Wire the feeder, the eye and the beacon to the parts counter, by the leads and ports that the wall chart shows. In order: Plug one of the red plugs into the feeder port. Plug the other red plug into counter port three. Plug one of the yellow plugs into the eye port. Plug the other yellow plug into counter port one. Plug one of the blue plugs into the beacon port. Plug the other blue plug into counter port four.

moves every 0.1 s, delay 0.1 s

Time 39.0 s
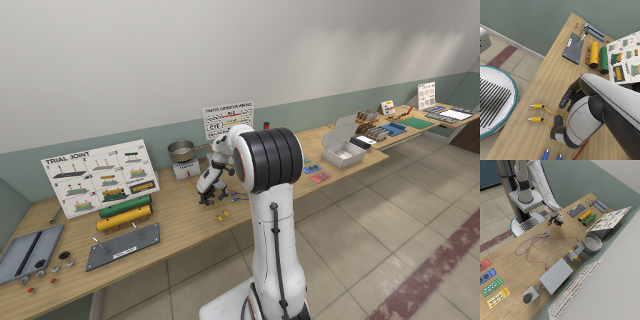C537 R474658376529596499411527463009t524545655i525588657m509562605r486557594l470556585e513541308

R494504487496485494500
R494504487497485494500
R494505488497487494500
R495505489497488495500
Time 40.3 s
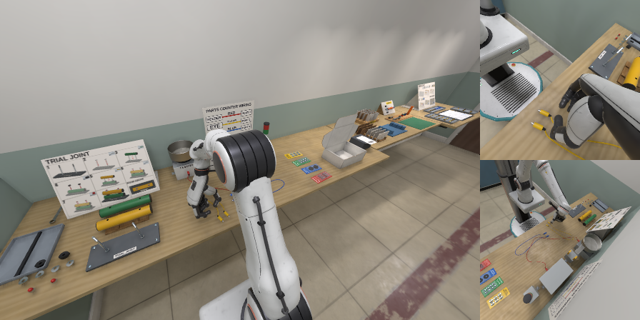C537 R471662368543590503434534433009t524545655i525588657m509562605r486557594l470556585e505545313

R514516494497502497500
R515516494497502497500
R512516494497502498500
R508514495499501499500t500503500i500497500
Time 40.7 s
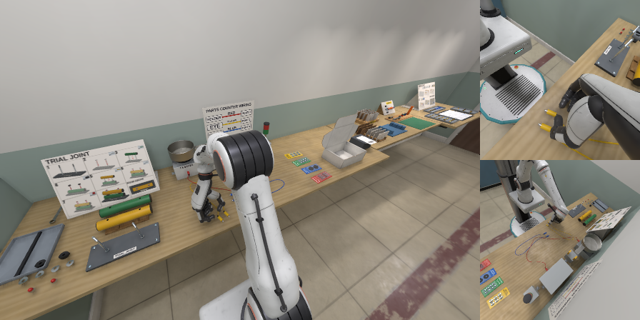C537 R476668365547588498433534434009t524545655i525588657m509562605r486557594l470556585e505546315

R505513496t500502499i500498499l500500499
R504511497500500500500t501505498i501494498m500500497r500500497l500500497
R503507498498500502500t500499500i499500500m499500500r500500499l500499500
R503506499496500503500t500503499i500497500m500500499r500500498l501500499
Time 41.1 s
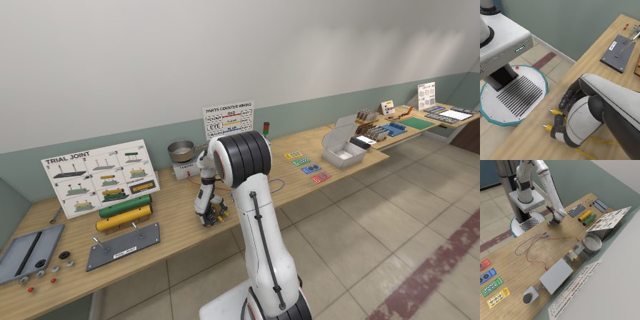C537 R478674364546588496432532434002t525549654i526583655m509562604r486557592l470556583e504548318

R504504500496500504500t501507497i501494498m500500496r500501496l501501497
R503503500497500503500t501508497m500500495r500500496l501501496
R502502500498500502500t501508497i501493498m500500495r500500496l501501496
Rt501509496i501492497m500500496r500500496l501501497
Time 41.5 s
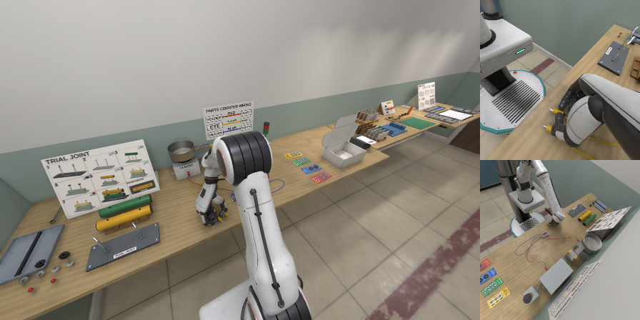C537 R478675364541591490430524432000t525551653i526580654m509562600r486557589l470556580e505549321

Rt501510496m500500496r500501496l500501497
Rt501511496i502491497m500500496r500501496l500501497
Rm500500496r500501496l500501497
Ri502490496m500500496r499501496l500501497
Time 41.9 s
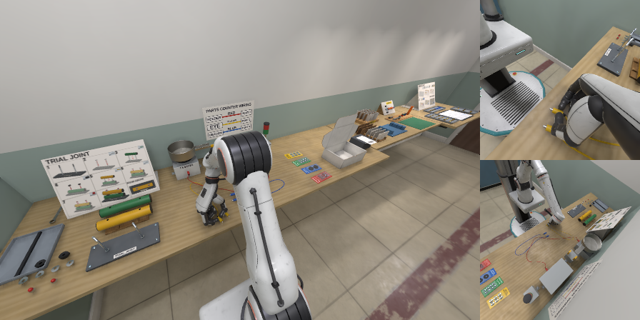C537 R478675364540591489430523432000t525552654i526580655m509562594r486558584l470558576e505549321

R502501499t500511495i501490495m500501496l500501497
Rr499502498
R502495499501500499500
R501488501501501499500m500501499r500502499
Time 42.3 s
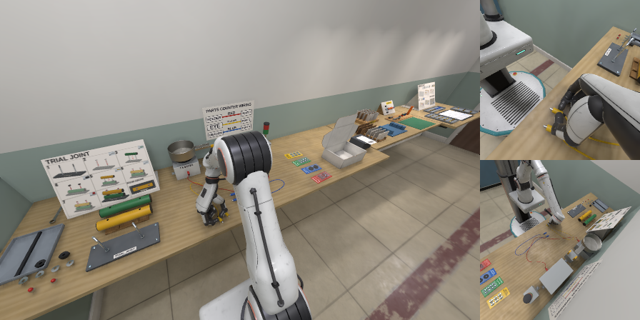C537 R478674363540591489430523432000t525552654i526580656m509563590r486560580l469559573e506549320

R500485502502504501500t500509496i501492496r500502499l500500499
R501487504503508503500t500505497i501495498m500501499
R502489506504511503500t500505498i501496498
R502490508505514504500i501495498
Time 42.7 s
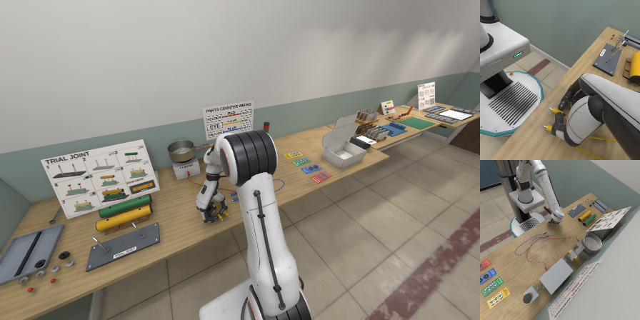C537 R478669365537592489424524439000t525552654i526580656m509564589r486561579l469559572e509546316

R501490508505515505500t500506497i501494497
R501491508505515505500t500508496i501493496
R501492508505516504500t501509496i502492496
R502492509505517504500t501510495i502490495
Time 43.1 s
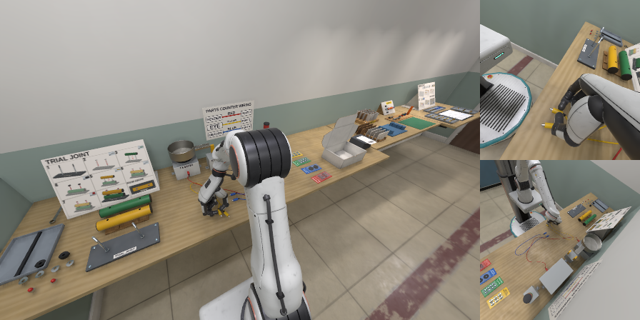C537 R478666369528595488411522460000t525552654i526580656m509564589r486562579l469559572e514542311

R502493509504517505500t501511494i502489494
R502493509504516505500
R501494509504516504500
R501494509504517504500
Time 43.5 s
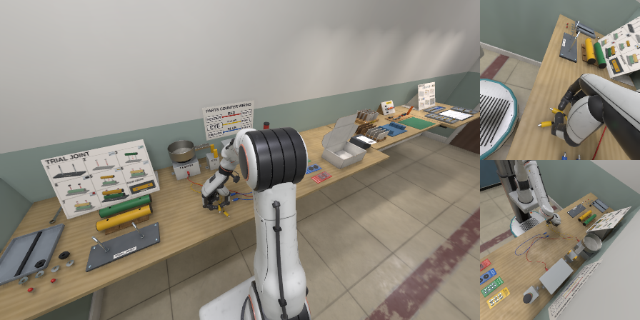C537 R478663373519597488403517486000t525552654i526580656m509564589r486562579l469559572e518540306

R501495509504517504500
R501495509504517504500
R501495510504517504500
R501495510504516504500
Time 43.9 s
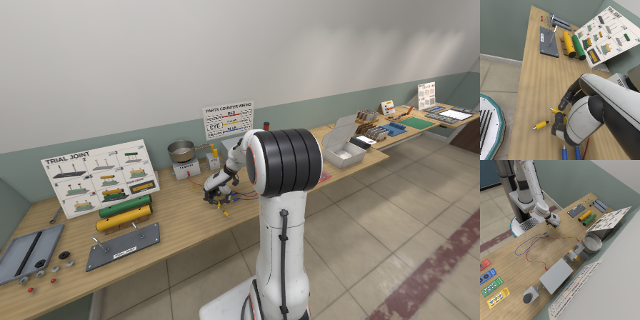C537 R477661378510599489401511513000t525552654i526580656m509564589r486562579l469559572e521538301

R501496510503516504500
R501496510503517504500
R501496510503517503500
R501496510503517503500
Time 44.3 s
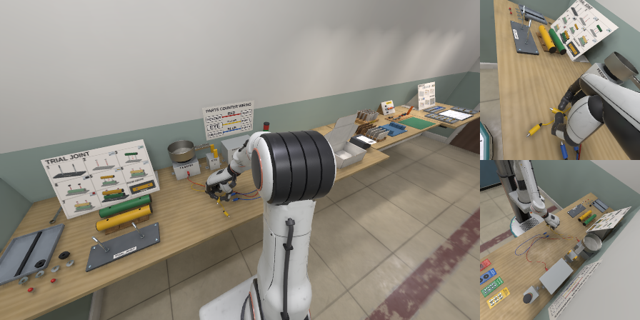C537 R477660382501600491408504538000t525552654i526580656m509564589r486562579l469559572e522536296

R500496511503518504500
R500497511503517504500
R500497512503517503500
R500498512503517503500
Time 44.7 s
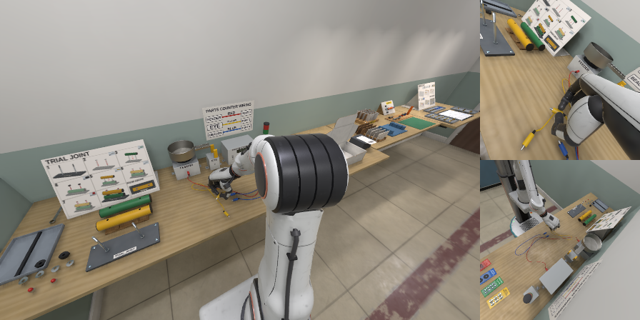C537 R477658388493600495421498562000t525552654i526580656m509564589r486562579l469559572e523535292

R500497512502517503500
R500497512502518503500
R499498513502518503500
R499499513502517503500
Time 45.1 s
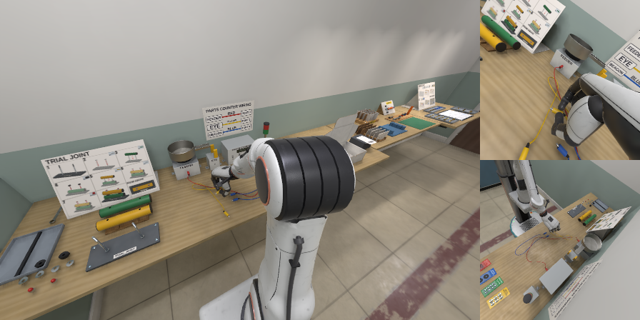C537 R476658394488599500441493581000t525552654i526580656m509564589r486562579l469559572e522535290

R499498514502518503500
R499498514502518503500
R498498514502518503500
R499499515502518503500
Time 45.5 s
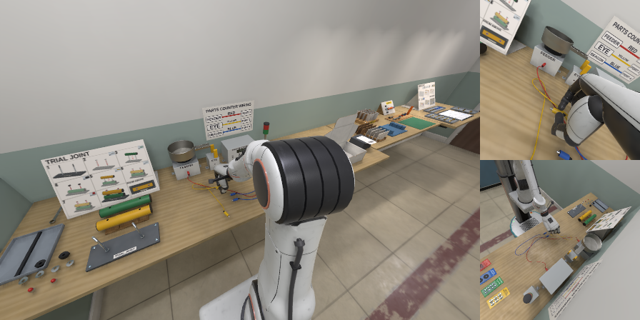C537 R475657400484599505463489592000t525552654i526580656m509564589r486562579l469559572e522535290

R498499515501517503500
R498499514501516502500
R498497515501516502500
R498498515500517502500
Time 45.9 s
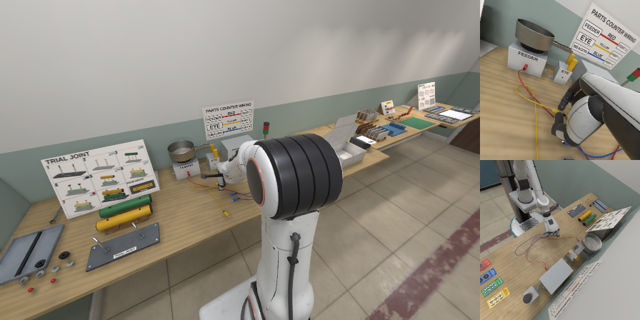C537 R474658408481597511492487599000t525552654i526580656m509564589r486562579l469559572e519536293

R498499516500518502500
R497499516501518503500
R497500517501518503500
R497501517500518502500
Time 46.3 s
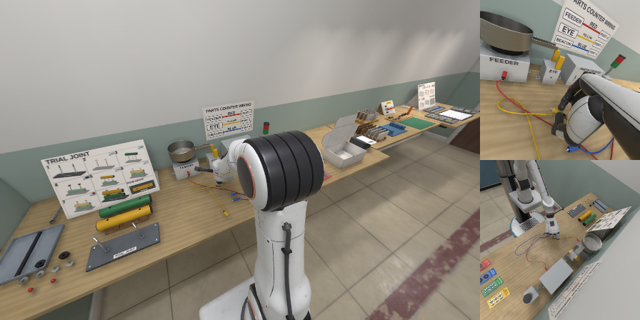C537 R473658416480597517520488597000t525552654i526580656m509564589r486562579l469559572e515537298

R497502517500518502500
R497502517501518503500
R496502517501518503500
R497502517500518503500
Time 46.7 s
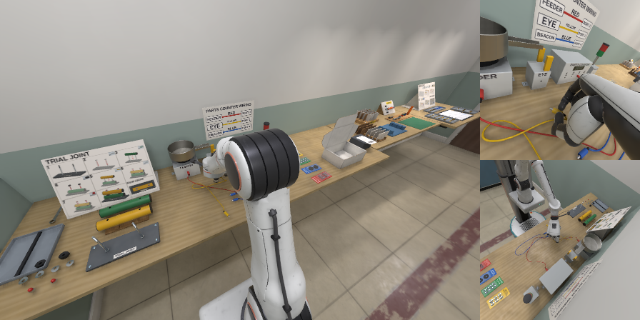C537 R472659424481596522547490588000t525552654i526580656m509564589r486562579l469559572e509541306

R497503517500518503500
R497503518500518503500
R495504518500518503500
R495505518500518504500
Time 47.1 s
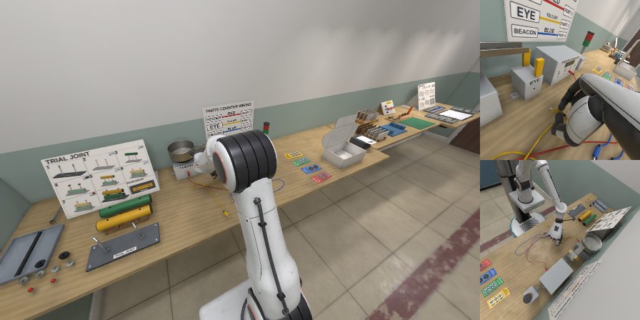C537 R470660432482595526570493571000t525552654i526580656m509564589r486562579l469559572e503547315

R496506519500517504500
R496506518501515504500
R496506515501512503500
R497505512501509502500
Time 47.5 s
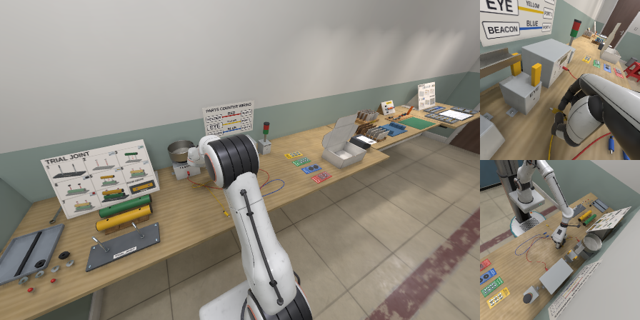C537 R468663440483594530586498551000t525552654i526580656m509564589r486562579l469559572e497554323

R498503508501506502500
R499501503500502501500
hold
Rt500507497i502492496
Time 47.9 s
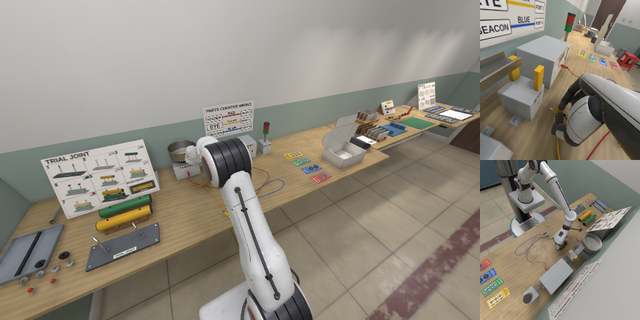C537 R467665444484593532589500545000t525552654i526580656m509564589r486562579l469559572e495557326

Rt499504498i501495497
hold
hold
R498499505
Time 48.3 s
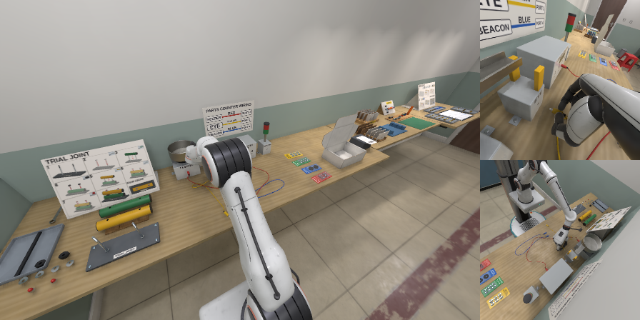C537 R467665443484593532589500545000t524552655i526580656m509564589r486562579l469559572e495557326

R496499511500499500500
R495500513
R496500512500499500500
R496499509
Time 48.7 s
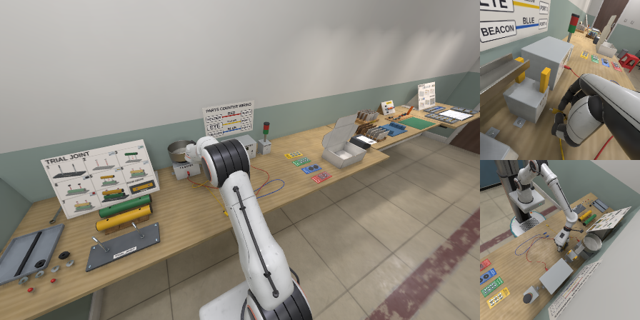C537 R465665448484594531589500546000t524552654i526580656m509564589r486562579l469559572e494560329

R497499507
R497498506501500501500
R498499505
R499499503
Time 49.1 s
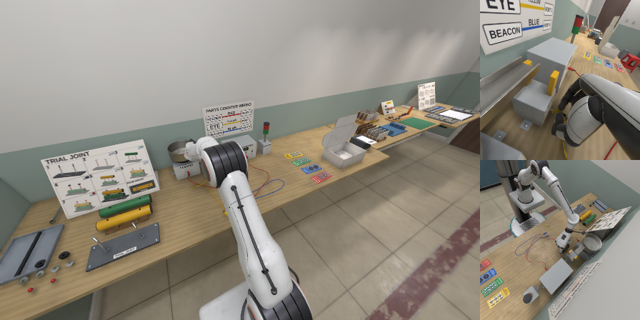C537 R464665451483594531589500546000t524552654i526580656m509564589r486562579l469559572e493562331

R500499501
Rt501506498i501494497
Rt502507497i502493496
Rt502508497i502492496
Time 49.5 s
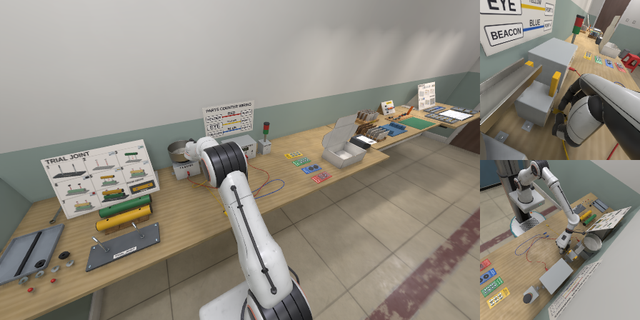C537 R463665452483593532589500547000t523552654i526580656m509564589r486562579l469559572e493563331

Rt502509496i502491495
Rt502510495i501490494
R500499501t502511495i501489494
R499499502
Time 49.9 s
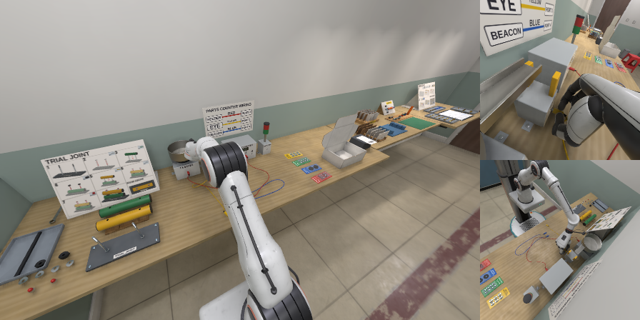C537 R463665452483593532588500547000t523552654i526579656m509564589r486562579l469559572e493563331

hold
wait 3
Rt504517492i503484491m500500501l501500501
Rt504521489i504481488
Rt504522489i504480488
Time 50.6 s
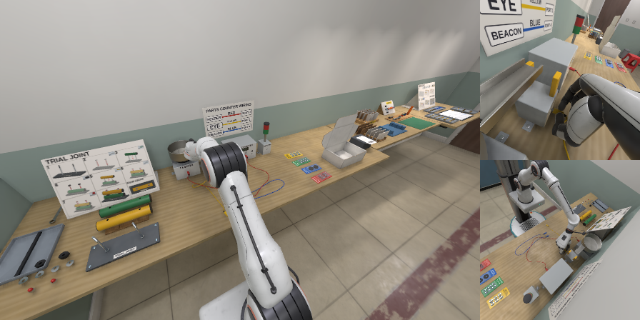C537 R463665453483593532589500546000t523552655i526580656m509564589r486562579l469559572e493563331

R499498502
R496497506t504522488m500500499
R493496510
R493496509
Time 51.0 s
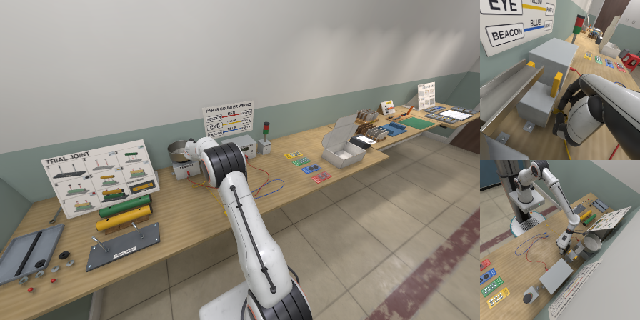C537 R462665454483594531589500546000t521554654i527580657m509564589r486562580l469559573e492565333

Rt507520489i503478486
hold
R497497503
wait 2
R499497499t508520489
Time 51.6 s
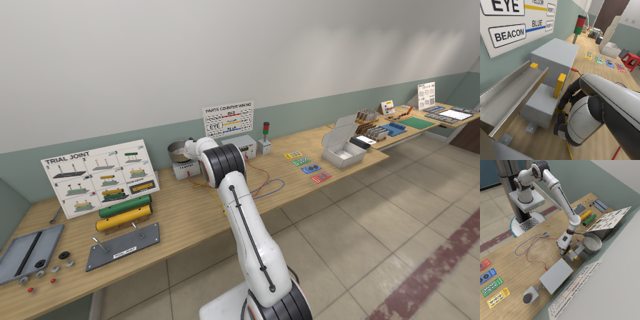C537 R462665455483593531589501546000t521554654i527580657m509564589r486562580l469559573e492565333

R501498496
hold
hold
hold
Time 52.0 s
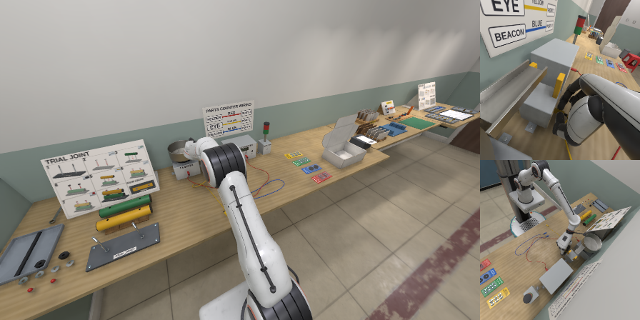C537 R462665454483593532589500546000t523554654i528580657m509564589r486562580l469559573e492564332

Rt504510495i501488493
Rt500500499i500499500
Rt500499500i500501500
R501498498t500498500i501502500
Rt500498500i500502499
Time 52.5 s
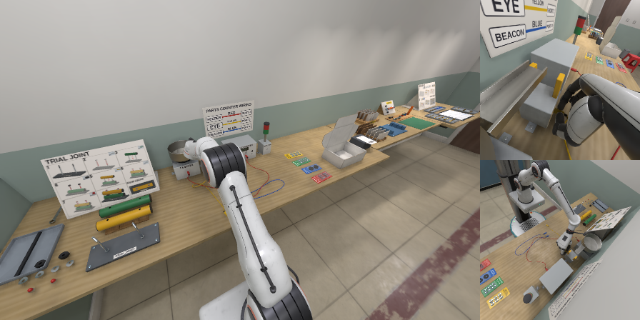C537 R462665454483593532589500546000t523553654i527581657m509564589r486562580l469559573e492564332

Rt500497500i500503500
Rt500494500i498506500m500498506r500497504l501498503
Rt501495500m500497510r500498504l501496505
Ri498503500m500499512r500497509l501498507
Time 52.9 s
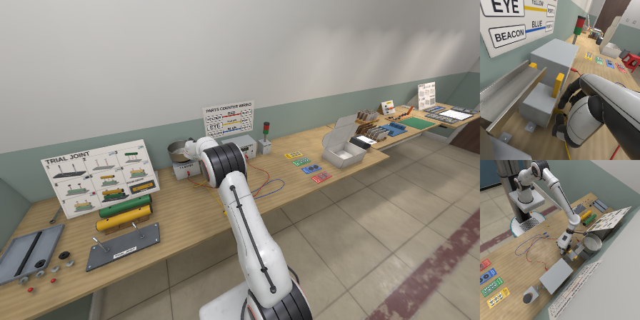C537 R462665454483593532589500547004t523549654i527585657m509563590r486561581l469559573e492564332

Rm500500509r500499506l501499505
Rm500501506r500499503
Rr500500503l500500502
R501495498m499500502l500500502
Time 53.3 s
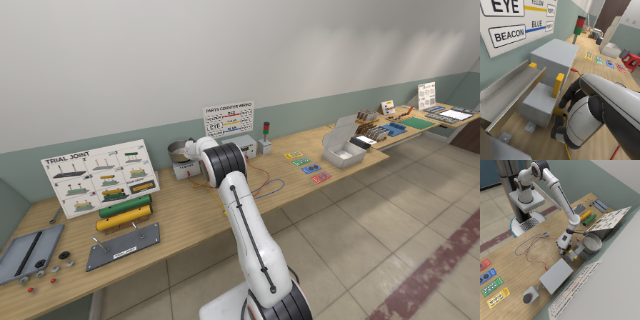C537 R462665454483593532589500547008t524546654i525588657m509562603r486558589l470556580e492564332

R503487495r500500503l500500503
R504482491500497499500t501500500m500500501r500500503
R505484488500493498500r500499502l501500502
R505489486500489496500r500499502
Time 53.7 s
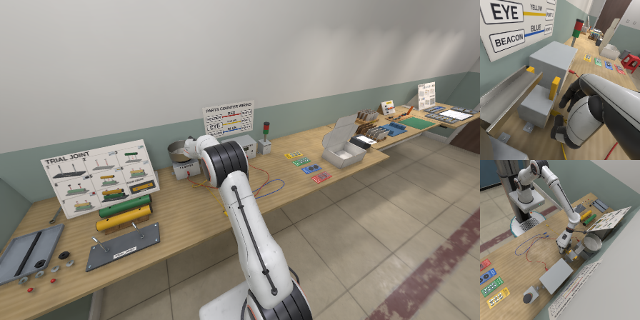C537 R463660451483593531587499550008t524546654i525588657m509562605r486558593l469556583e495558328

R506492484500486495500
R505494483501484495500
R505495482501483495500
R505495482501482495500
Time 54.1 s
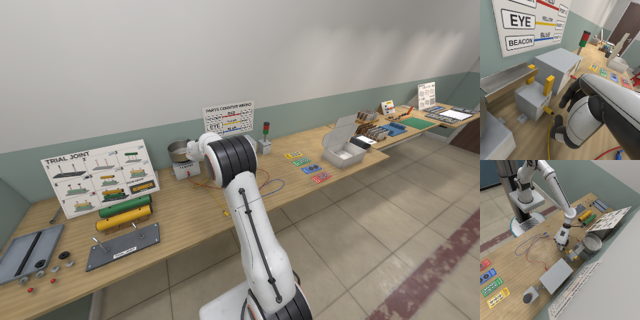C537 R465657444483594528573492568008t524546654i525588657m509562605r486557594l470556584e500550319

R505495483500482496500
R505496484500482497500
R505496484501482497500
R505496483501482497500
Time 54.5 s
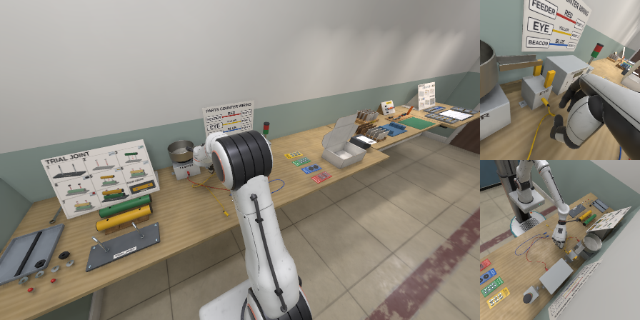C537 R467655437482595525551487585008t524546654i525588657m509562605r486557594l470556584e506544312

R504497483500482497500
R504497483500482497500
R505497484501482497500
R505497483501482498500
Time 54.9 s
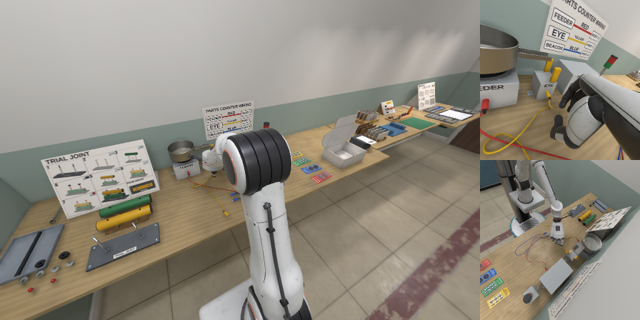C537 R468654430482596521528484595008t524546654i525588657m509562605r486557594l470556584e511541306

R505498483500482498500
R504499484500482498500
R504499484500482498500
R504499485500484498500
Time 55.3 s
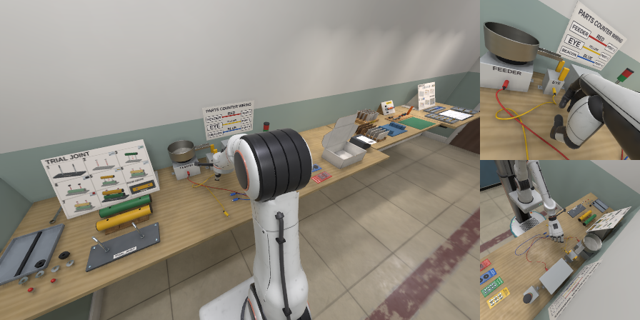C537 R470654422481597516496482598008t524546654i525588657m509562605r486557594l470556584e517538300

R503499487500486499500
R503500488499487499500
R503500488499486498500
R503500486499484498500
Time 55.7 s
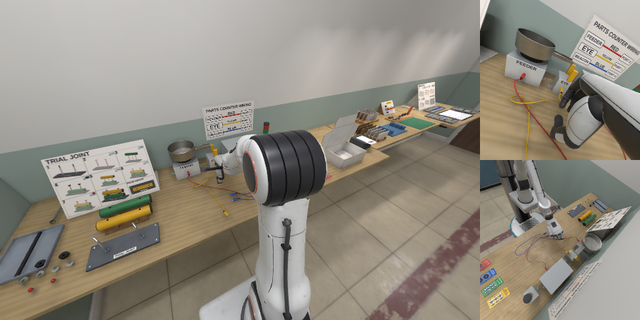C537 R471653416480597512473483595008t524546654i525588657m509562605r486557594l470556584e519537297

R504500485500483498500
R503500485500482498500
R503500485499482498500
R503500486499482497500
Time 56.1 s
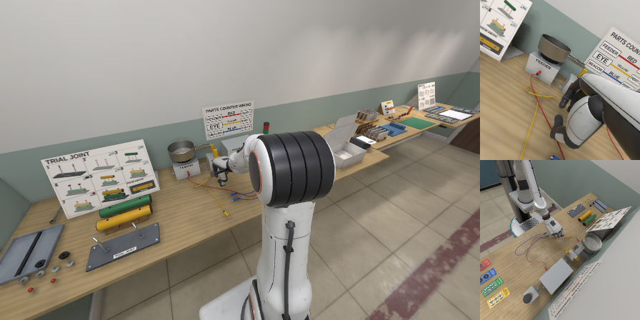C537 R473654409482598508448484584008t524546654i525588657m509562605r486557594l470556584e521536297

R503500487499482498500
R502500487499482498500
R502500487498482497500
R502501487498482497500
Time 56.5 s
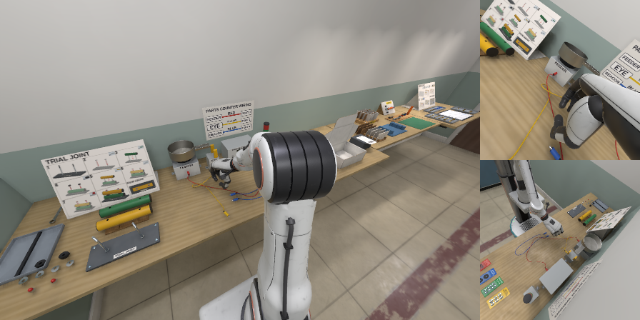C537 R474654402485599502426487567008t524546654i525588657m509562605r486557594l470556584e522537299

R502501488498483498500
R501500488499483498500
R501500489499482497500
R501501489498482497500
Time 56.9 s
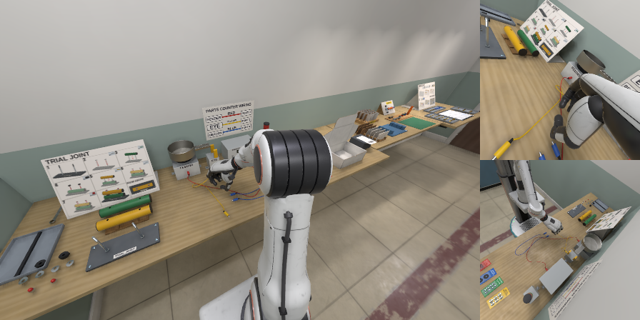C537 R475655396490599498411492545008t524546654i525588657m509562605r486557594l470556584e522538303

R501501489498483497500
R501501490498483497500
R501502489498482497500
R500502490497483497500
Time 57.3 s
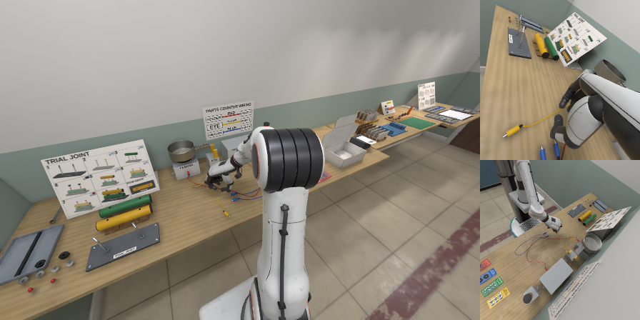C537 R476655392496600494402498519008t524546654i525588657m509562605r486557594l470556584e522540307

R500502490497483496500
R500501490498483496500
R500502489498483497500
R500502489497483497500
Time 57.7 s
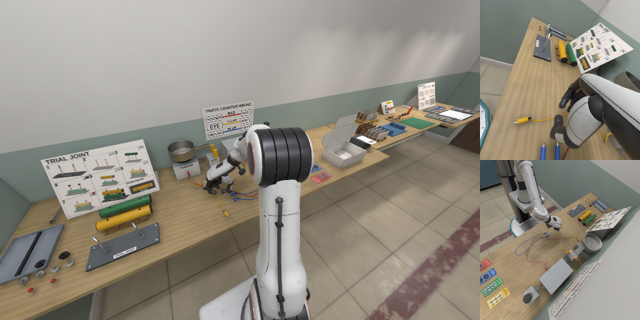C537 R477656387504600491400504492008t524546654i525588657m509562605r486557594l470556584e520542312

R500502490497483496500
R501503490497483496500
R500504490497483496500
R500503491497484496500
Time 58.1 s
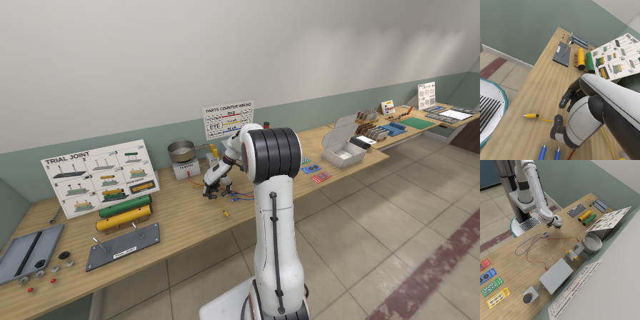C537 R477658382513599490406509466008t524546654i525588657m509562605r486557594l470556584e516545317

R500503490496484496500
R500504490496484496500
R500505491496485496500
R501505492496487496500
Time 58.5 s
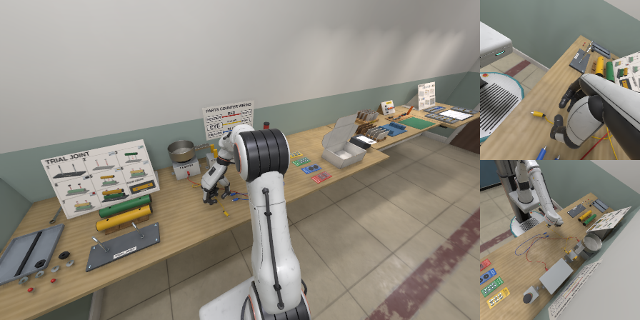C537 R478659379520597489417511446008t524546654i525588657m509562605r486557594l470556584e513547320

R500504493497489497500
R500503494498492497500
R501502496499496498500
hold
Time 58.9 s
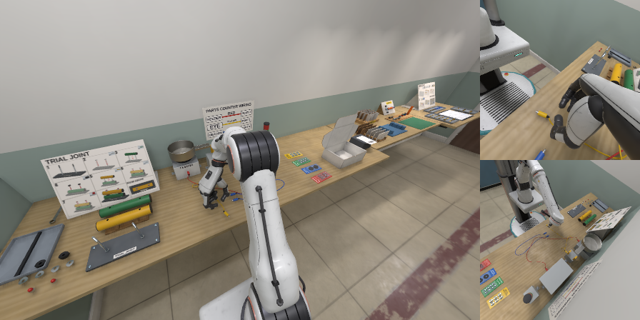C537 R478661376528595489429513431008t524546654i525588657m509562605r486557594l470556584e509550323

hold
hold
hold
R505505496498500499500
R509512493497500497500
